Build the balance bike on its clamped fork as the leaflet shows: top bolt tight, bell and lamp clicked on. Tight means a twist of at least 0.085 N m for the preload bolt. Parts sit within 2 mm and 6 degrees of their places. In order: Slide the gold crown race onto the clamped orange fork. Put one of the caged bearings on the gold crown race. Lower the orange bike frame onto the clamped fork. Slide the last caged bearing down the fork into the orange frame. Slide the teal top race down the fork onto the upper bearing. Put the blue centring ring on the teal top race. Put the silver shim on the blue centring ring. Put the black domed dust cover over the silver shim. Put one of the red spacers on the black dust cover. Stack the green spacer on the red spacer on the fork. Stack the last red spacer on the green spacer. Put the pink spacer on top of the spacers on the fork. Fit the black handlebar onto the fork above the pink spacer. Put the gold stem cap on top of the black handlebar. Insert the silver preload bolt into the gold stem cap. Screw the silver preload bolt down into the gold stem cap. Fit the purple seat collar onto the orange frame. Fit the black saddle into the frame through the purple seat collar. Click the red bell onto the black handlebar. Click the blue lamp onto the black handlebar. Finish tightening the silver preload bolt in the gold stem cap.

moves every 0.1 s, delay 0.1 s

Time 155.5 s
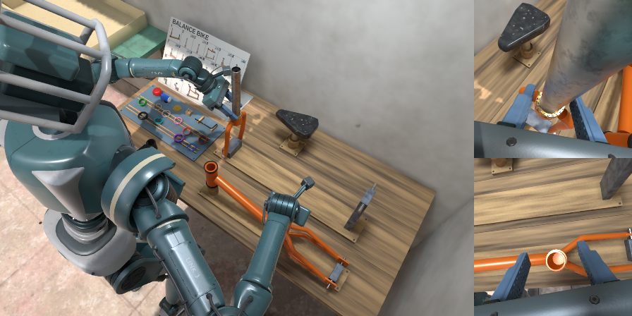C555 R537721363526587542584500446065e491660274 L499710449568571480472500404049e389685477

L470497506500500500517
L461501501500503500500
R500499500 L459508491500506500500
L463518478500510500500
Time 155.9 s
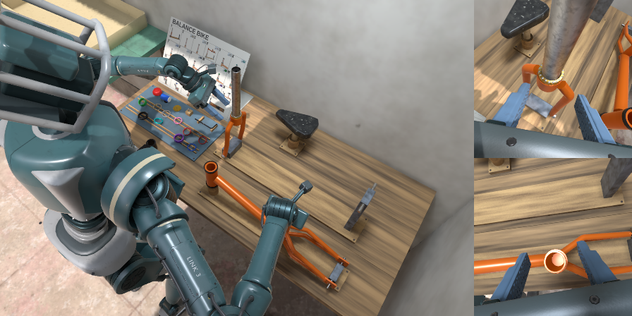C555 R537724363527586542584500446065e491660274 L485710450567571479470500405065e378686480

L467526467499514500500
L470530462499515500500
L472530462500515501500
L478530461500515501500
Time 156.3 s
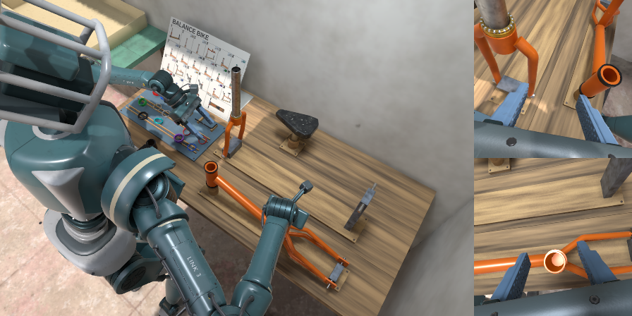C555 R537724363527586542584500446065e491660274 L470722436562570465451500413066e366691479

L487530460500513500500
L503529460500507500500
L516527462500502500500e525518485
L519522468
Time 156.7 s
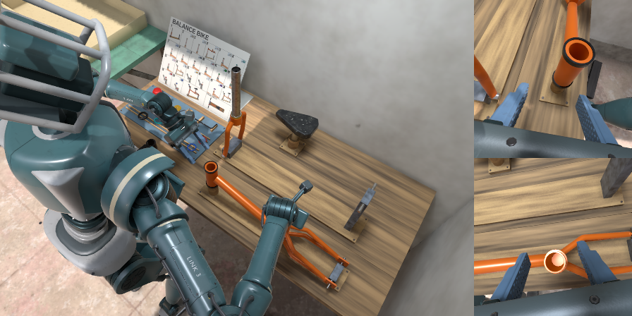C555 R537724363527586542584500446065e491660274 L467735419556571457439500421066e366698475

L516515477
L509508488
hold
hold
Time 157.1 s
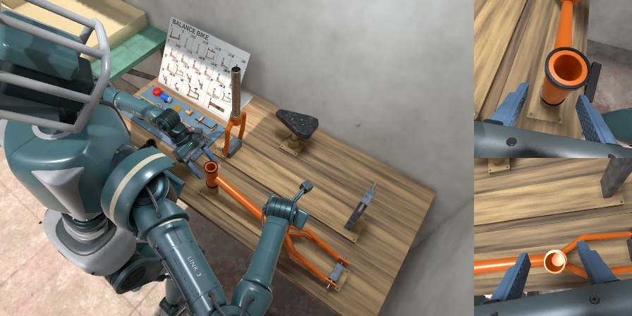C555 R537724363527586542584500446065e491660274 L473740410556571457439500421066e375704469

hold
hold
R499510499 L505507495
R498519499 L510515490
R499522499 L511517488
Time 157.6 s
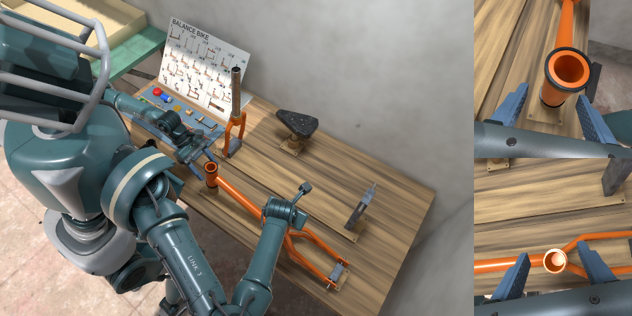C555 R537727363527586542584500446065e492659274 L474743409556571457439500421066e376704468

R499519499e504502503 L509515491
R499512499e501504501 L504509494
Re500502500 L501503498
hold
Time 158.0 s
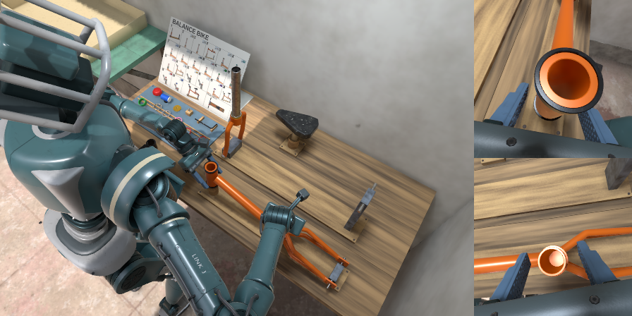C555 R537733363527586542584500446065e493660275 L477748405556571457439500421066e380708464

R499499500500500500460 L500500501500500500460
R500500500500500500460 L500499501500500500460
R500500500500500500460 L500500500500500500460
R500500500500500500466 L500500500
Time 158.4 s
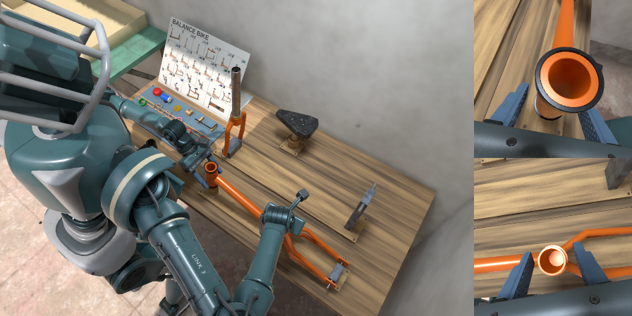C555 R536733363527586542584500446050e493660275 L477748405556571457439500421066e380708464

L500500500500500500460
L500500500500500500466
hold
hold
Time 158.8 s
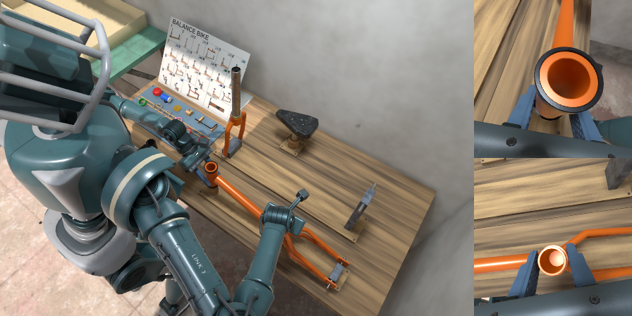C555 R536733363527586542584500446037e493660275 L477748405556571457439500421042e380708464

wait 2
R500493500 L501493500
R500485500 L501485500
R501479501 L501479501
R499477501 L500478500
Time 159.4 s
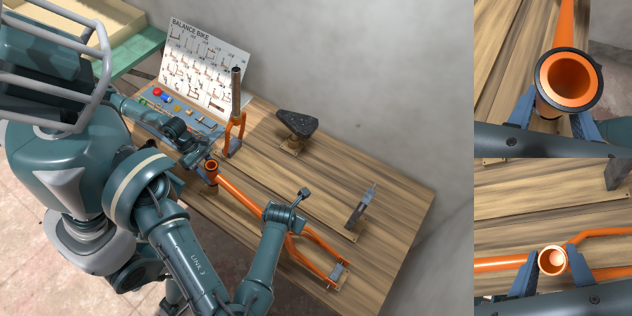C555 R537731363527587542584501446037e492660275 L478745405555571457438500421042e380707465

R500468501 L500471501
R500460502 L501462502
R502456506e500503501 L502458506
R503454510e507503505 L504456510
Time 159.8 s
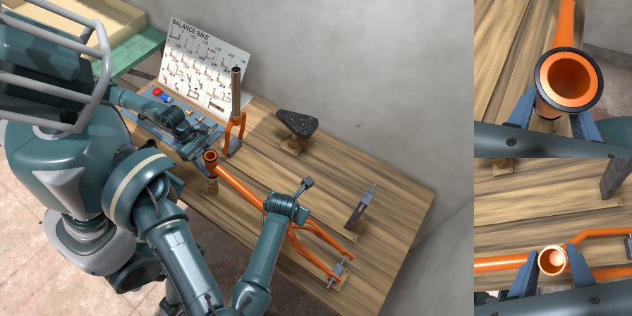C555 R537716363526587542584501446037e490659273 L478730406555571456438500421042e382703468

R505451514e513502508 L505453514
R505449516e519501513 L505451516
R505449516 L505450516
R505449516 L506451516
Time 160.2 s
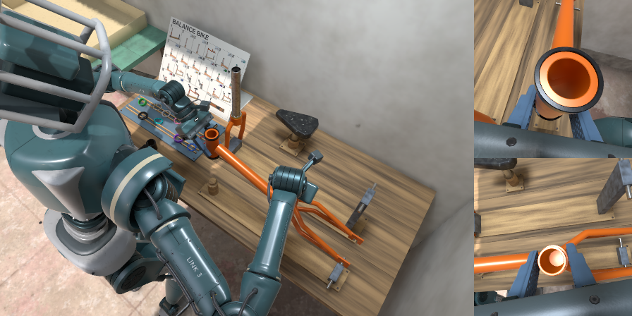C555 R539695369526587542584501446037e495660276 L480709412555571456438500422042e387693473

R505450515 L506451516
R505450516 L505451516
R505449516 L505450517
R505449516 L505451516
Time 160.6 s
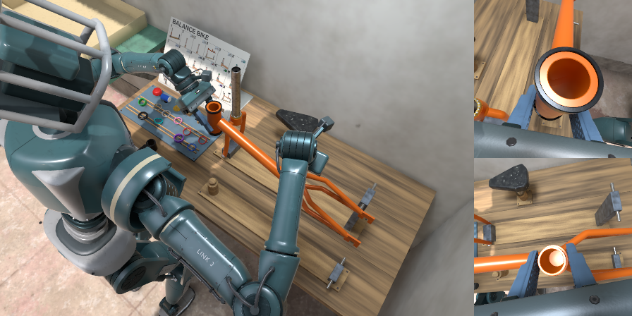C555 R541676375526587543584501446037e506657285 L482691418554572456438500422042e391681477

R505449516 L506450517
R505451516 L506452517
R507453520 L507454521
R508456524 L508458524499498499500
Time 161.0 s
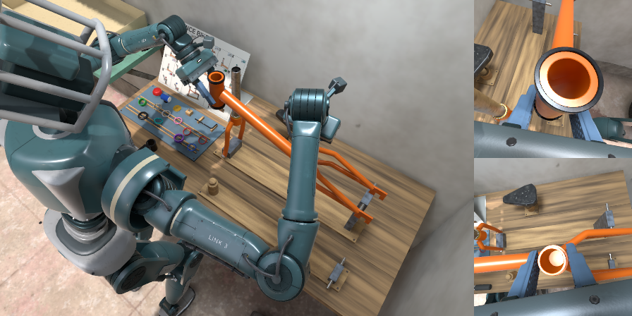C555 R544653383526587543584501446037e516650298 L485667426554572456438500422042e396668479

R508467523e511479530 L508469524
R506478519 L507479520
R504488510 L504488511
R501495503
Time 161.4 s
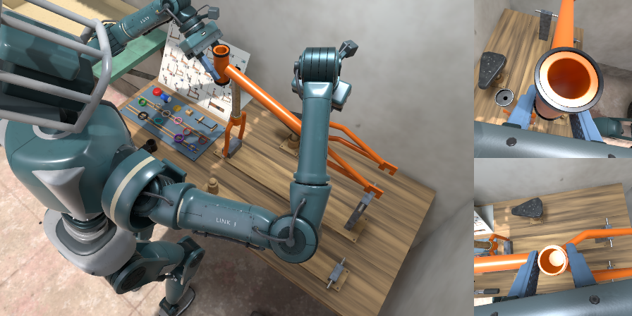C555 R547640392526587543584501446037e522642312 L488655435554571456438500422042e399659479

hold
L499499500499498498500
hold
hold
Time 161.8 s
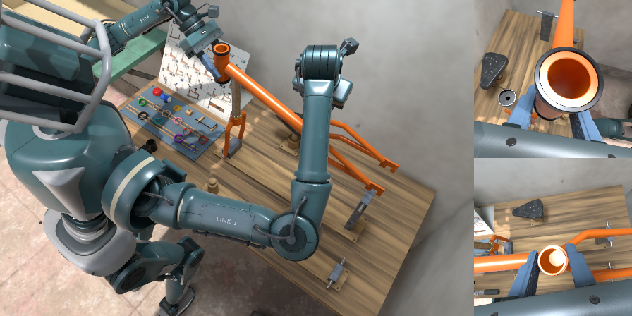C555 R547640393526586543585501447037e523641313 L488655435555571457438500421042e398659479

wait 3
L500498500499498499500
R499498498
hold
L499499501
L499499501499498499500
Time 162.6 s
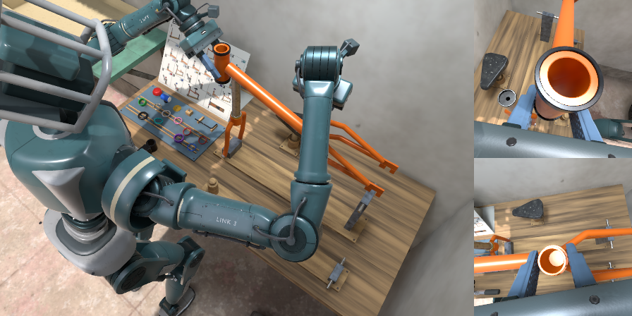C555 R547640392526586543584501447037e523641313 L488655435555571456438500421042e398659479

R503497505 L503499507
R510497515 L511498516
R516497522 L516499524
R518497525 L518500526
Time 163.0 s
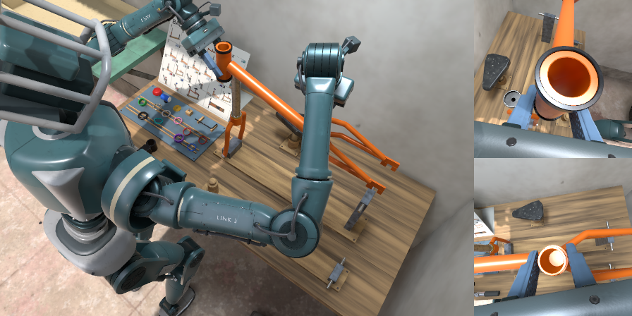C555 R549640395526586543584501446037e523640316 L490655438556570456438500421042e399659478

R515497521 L515500521
R510498514 L510501515
R506501507 L506503509
R502503502 L502505504
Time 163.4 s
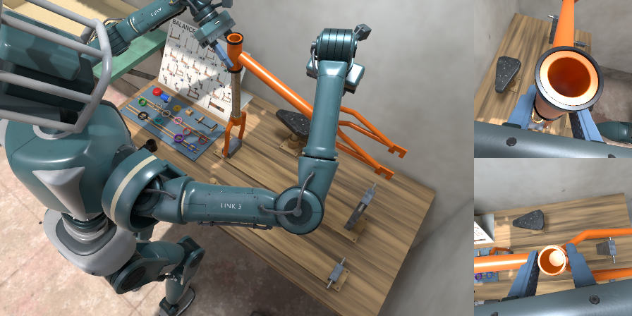C555 R556641405526587543585500447037e525638324 L498655448556570456439500421042e402657476

R500505500 L500507501
R499506499 L499508500
R499511499 L499513500
R499519499 L499522500
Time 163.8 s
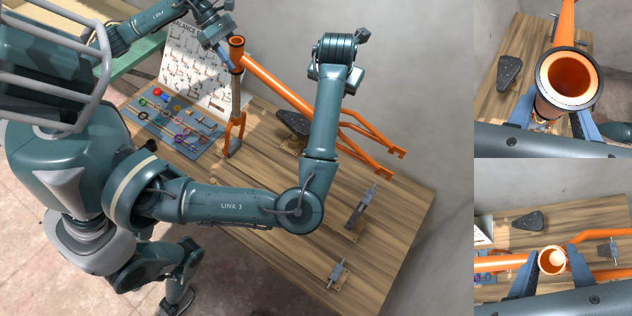C555 R557643406526586543585500447037e525639324 L498658448556570456439500421042e402659476

R499526499 L499529500
R499530498 L499532500
R499532498 L499534500
R499533498 L499535500
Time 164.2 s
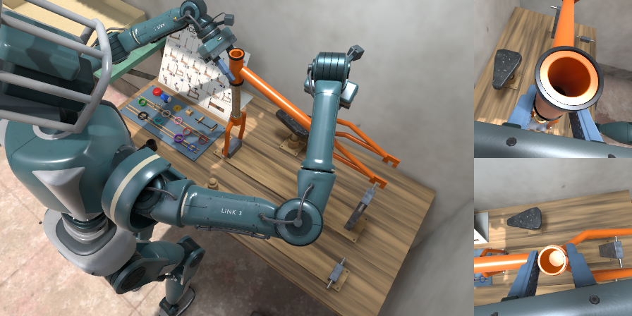C555 R557656406527586543585500447037e525644319 L498671448557570456439500421042e400666477

R499533499 L499535501
R499532499 L498535500
R499533498 L498535500
R499532498 L499534500
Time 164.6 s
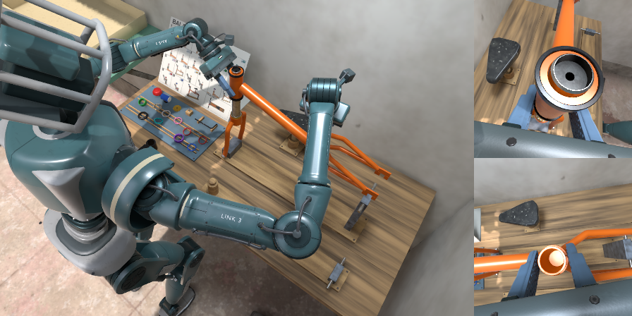C555 R557670406527586543585500447037e524649314 L499685449557570456439500421042e396675477

R499530498 L499532500
R499525499 L498528500500499501500
R500518499 L499521500
R499512499 L499517500
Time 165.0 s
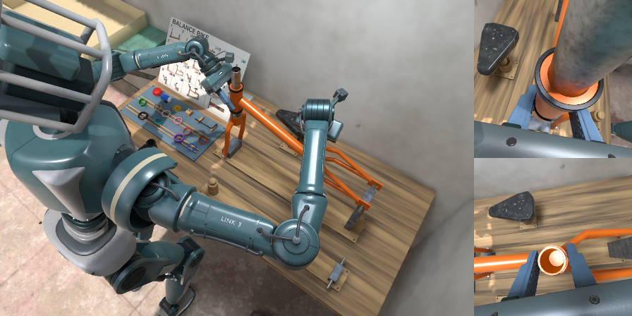C555 R557686406527586543585500447037e523653311 L498701448557570456439500421042e394683475

R499506499 L498511500
L498505500
hold
hold
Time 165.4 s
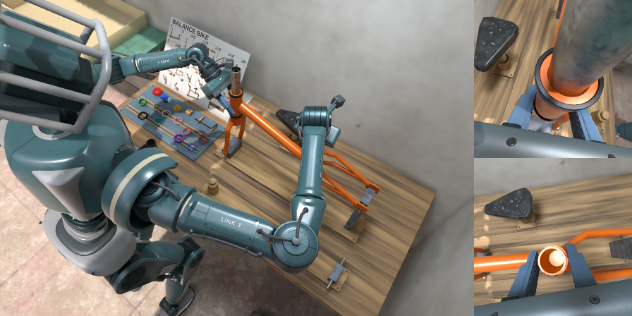C555 R557690406527586543585500447037e523654311 L499705448558569457440500420042e393685475

R501498500e500496502
R502498502 Le502501499
hold
hold
hold
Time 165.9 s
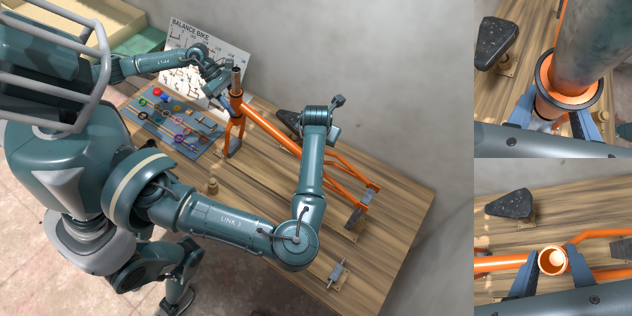C555 R557690406527586543585500447037e523653311 L499705448558569457440500420042e393685475

R502498501
R502498502
hold
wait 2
R502500501500502500526 L499504500501503502520
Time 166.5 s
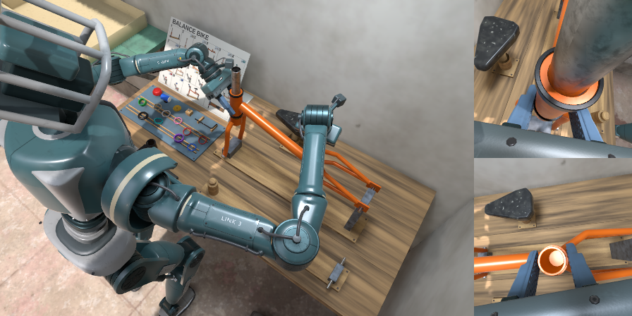C555 R558690406526587543585500447037e523653312 L499705449558569457440500420042e393685475

hold
hold
hold
hold
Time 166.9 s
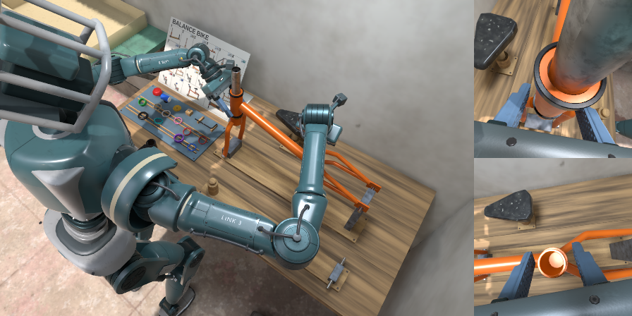C555 R558690407527586542584500446056e524653312 L498706449556570456439500421062e394685474

hold
R499493500 L493498505
R499478500 L481495514
R496468493 L469496522500499500489
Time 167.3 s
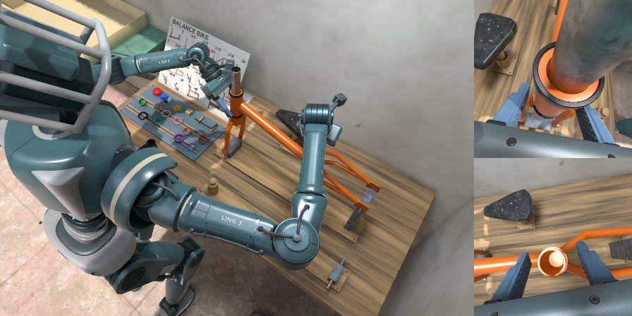C555 R558689406527587542584500446063e524653312 L497706449556571456438500421062e393685475

R490469480 L461501528500498501500
R485480467 L459509529501497502500
R481497458 L459518528501496502500
R481512459500498500491 L460525528501495502500
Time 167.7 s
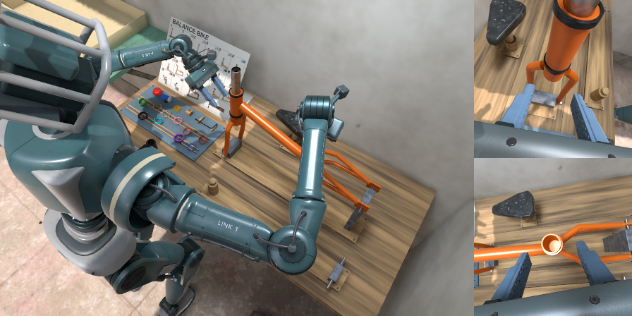C555 R554677398527586542584500446063e521652306 L482707461556572459441500419051e377686480

R482521466499494501500 L461526528501494502500
R484527473497490501500 L461526528501494503500
R485532478496485501500e482506478 L461527528501495503500
R486536480496483501500e483507481 L461527527501495503500e481504498
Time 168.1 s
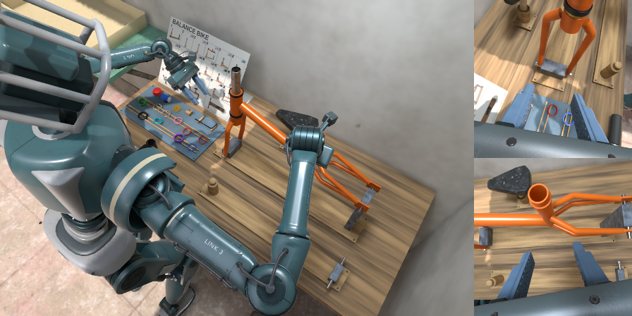C555 R546685383523587543588499453054e511654290 L465718474557574465448499414051e359688481

R487539480497482501500 L461526527501495503500e467500493
R486541480497482501500 L461525528502494502500
R485543479496483501500 L460527528502494502500
R486542480496483501500 L460526528501494502500
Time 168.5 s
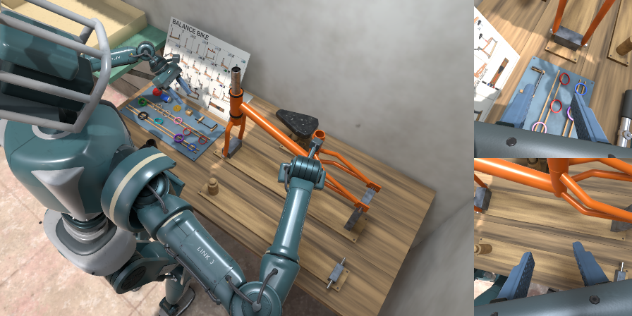C555 R540700375512589543597499475054e503656283 L450728485557576470454499411051e345689478

R486541479496482501500 L460526527501494503500
R488538480496483501500e496500495 L460526527501495503500
R490532484497486500500e497502498 L461526528501495502500e489501497
R493521490498491500500 L463529527501495502500e488500494
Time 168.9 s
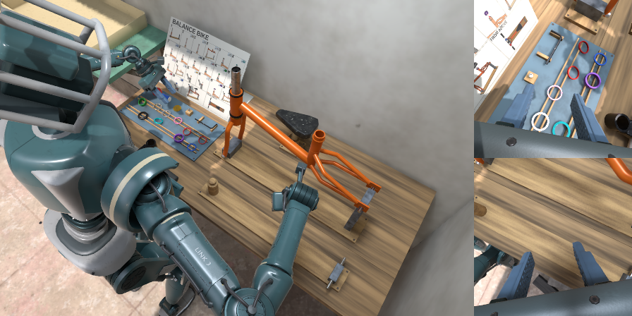C555 R533720366499592539600499504054e500655280 L431741499557579477463500407051e334688475

R497508496 L466533523501496502500
L472535518501497502500
L483531511
L491522506
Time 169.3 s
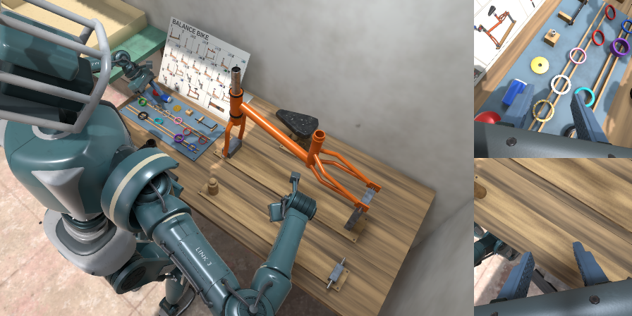C555 R531726363496593537599499512054e499655279 L416755510556581482469500405051e330690473

L497510502
hold
L500499499500500500500
L500499500
